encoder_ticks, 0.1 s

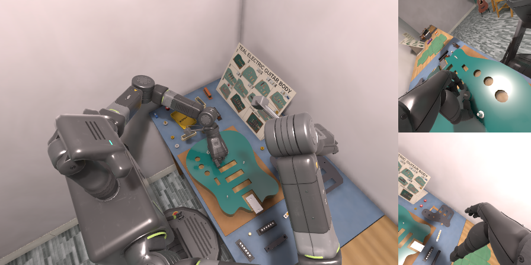R joints 106 39 -57 102 77 -111 55, 446 -181 1340, 0 0 -100, 100 0 0, 96, tips 15 -12 123, 21 106 124, 4 106 125, -13 107 122, -28 104 102. L joints 63 47 -86 101 99 -55 -59, 368 119 884, 0 1 -100, 20 98 1, 16, tips 17 -25 107, 18 -69 108, 6 -43 74, -10 -39 64, -22 -40 58. Torso joints 378. Base. Camera 126 -319 1890, 21 50 -84, 86 -51 -9
3254,2495,1401,3203,2924,780,2674,96,15,-12,123,21,106,124,4,106,125,-13,107,122,-28,104,102,2762,2582,1067,3200,3178,1423,1381,16,17,-25,107,18,-69,108,6,-43,74,-10,-39,64,-22,-40,58,378,0,0,2048

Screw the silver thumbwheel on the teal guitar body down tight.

3253,2495,1400,3203,2923,780,2674,96,15,-12,123,21,106,124,4,106,125,-13,107,122,-28,104,102,2732,2640,1064,3299,2980,1556,1736,16,17,-25,107,18,-69,108,6,-43,74,-10,-40,65,-22,-39,59,379,0,0,2048
